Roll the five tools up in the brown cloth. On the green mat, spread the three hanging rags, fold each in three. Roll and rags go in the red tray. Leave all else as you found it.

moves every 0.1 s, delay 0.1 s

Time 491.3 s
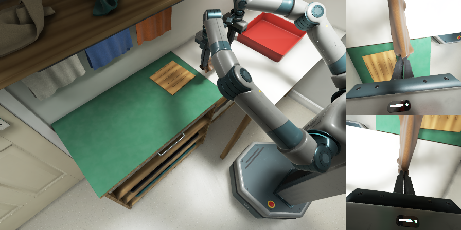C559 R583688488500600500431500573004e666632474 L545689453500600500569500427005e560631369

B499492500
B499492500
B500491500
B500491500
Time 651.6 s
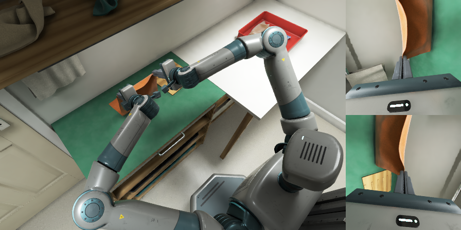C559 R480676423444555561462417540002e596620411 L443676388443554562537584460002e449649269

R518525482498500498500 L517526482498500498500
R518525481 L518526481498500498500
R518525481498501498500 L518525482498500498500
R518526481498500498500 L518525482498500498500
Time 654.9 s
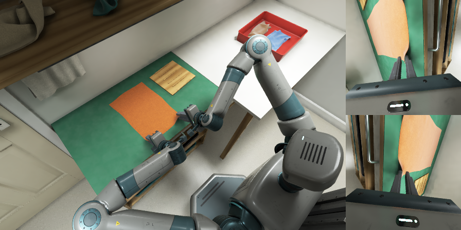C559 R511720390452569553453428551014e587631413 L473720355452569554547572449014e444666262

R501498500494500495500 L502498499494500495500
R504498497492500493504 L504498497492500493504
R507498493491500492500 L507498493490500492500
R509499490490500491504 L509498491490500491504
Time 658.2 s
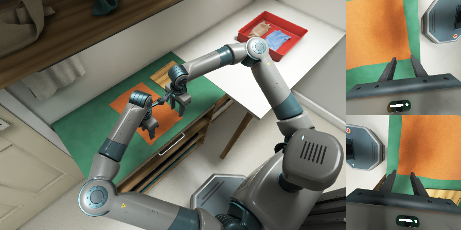C559 R508711390499600500433500574051e589638418 L473711358500600500567500426051e449654277

R505499499 L506499500 B503503500
R506499499 L507500499 B504504500
R509499499 L509500499 B505505501
R512498499 L511499499 B507506500
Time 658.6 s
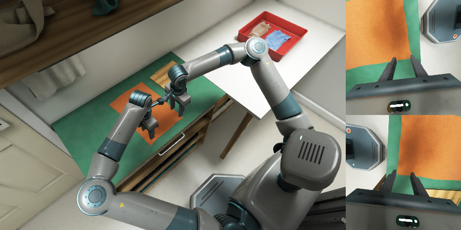C559 R508711390499600500433500574051e588638419 L473711358500600500567500426051e447654278

R513499499 L513499499 B508507500
R515499499 L515499499 B508507500
R516499498e511496503 L516499498 B509508501
R518499498 L518498498 B510509501
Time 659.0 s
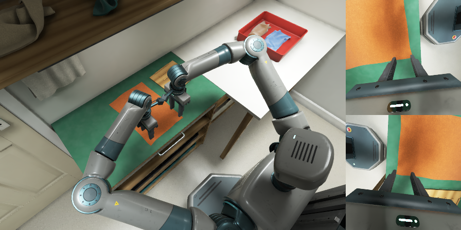C559 R507711390499600500433500574051e587637421 L472711358500600500567500426051e443653279

R518499498 L519499498 B510510500
R519500499 L519499499 B511510500
R521499498 L520499499 B511511500
R521499498 L521499498 B512511501
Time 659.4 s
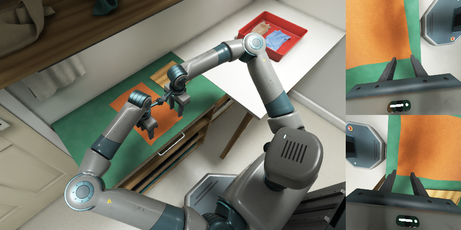C559 R507711390499600500433500574051e586636422 L472711358500600500568500426051e438653281

R522499498 L521499497 B512511501
R521499498 L522499498e504494508 B512511500
R522499499 L522499498 B511511500
R521499498 L521499498 B511511501
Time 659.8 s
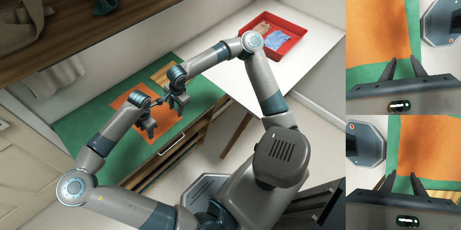C559 R507711390499600500433500574051e584635425 L472711358500600500568500426051e432651284

R521499498 L520499498 B511511501
R520500498 L519499498 B511510500
R519500498 L519499498 B511509500
R518499499 L519499499 B510509500
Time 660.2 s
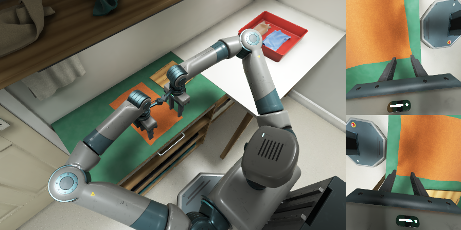C559 R507711389499600500432500574051e583635428 L472711358500600500568500426051e426649287

R517499498 L517499499 B509509500
R515498498 L515499498 B508508500
R513499498e508498501 L513499498 B507506501
R512499499 L512499499 B506505501
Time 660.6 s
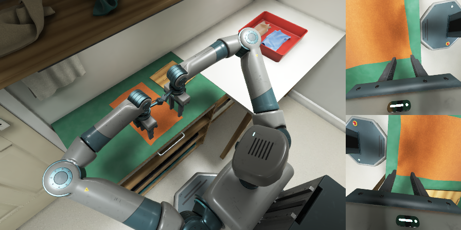C559 R507711389499600500432500574051e582635429 L472711358500600500568500426051e422648290

R511499499 L511499499 B505505500
R508499499 L509499499 B504504500
R506499498 L506499498 B503503500
L504499499
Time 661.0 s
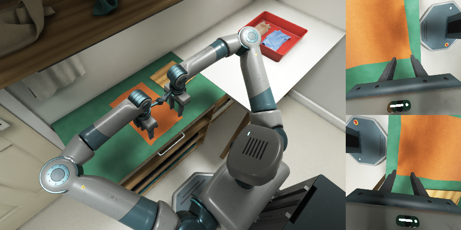C559 R507711390499600500432500574051e582634430 L472711358500600500568500427051e420648291

hold
hold
hold
R501500500
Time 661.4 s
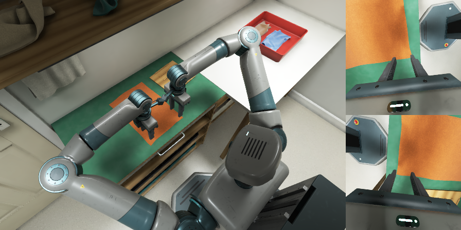C559 R507711389499600500432500574051e582634430 L473711358500600500568500427051e420647292

hold
hold
hold
R500503500 L501504500
R499509502 L501509501
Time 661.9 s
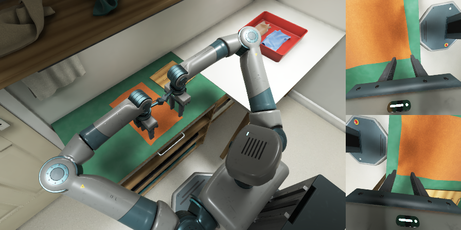C559 R507711389499600500432500574051e582634430 L472711358500600500568500427051e420647292

R497516503 L502516502
R497521505501501500500 L502521502
R497521504 L502522502501501500500
R497520503 L502520502
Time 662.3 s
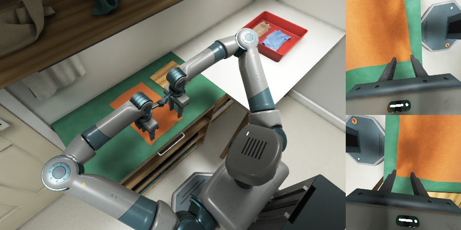C559 R506717391499600500433500574051e580637431 L473717359500600500568500427051e419650293

R498516502 L501516501
R499512501 L501513500
R501509500 L501509499
R501506499 L501507499
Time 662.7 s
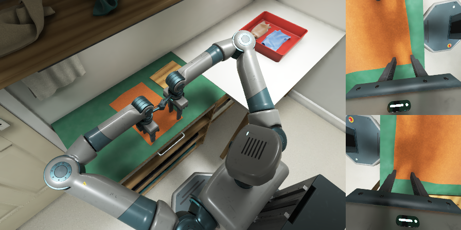C559 R506723392499600500433499574051e579640432 L473723359500600500567501426051e418654294

R501503499
hold
hold
hold
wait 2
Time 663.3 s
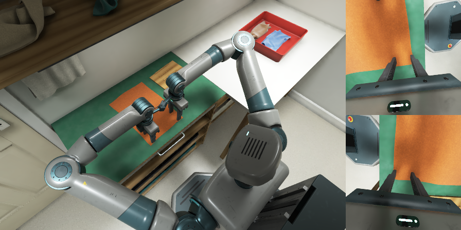C559 R506724392499600500433499574051e579641433 L473724359500600501567501426051e418655294

R500499499
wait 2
R500500499 L500500500
R500501499 L500501500
R500503499 L500502499
R501504499 L501502499
R501504499 L501503499
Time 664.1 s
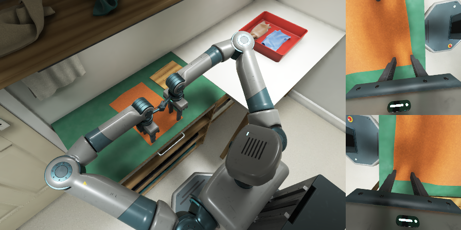C559 R506725392499600500433499574051e578642433 L473724359500600501567501426051e418656294

hold
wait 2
R500503499500500500496 L500503499500500501496
L500503500
hold
